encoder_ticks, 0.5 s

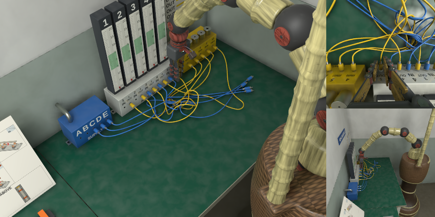R joints -12 53 25 61 1 37 -14, 749 157 58, 7 3 -100, -41 91 0, 18. Torso joints 330. Base. Camera -396 584 1186, 64 -20 -74, -36 -93 -6
1912,2649,2328,2747,2065,2464,1892,18,330,0,0,2048

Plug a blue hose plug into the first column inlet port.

1915,2624,2328,2763,2064,2473,1889,18,330,0,0,2048
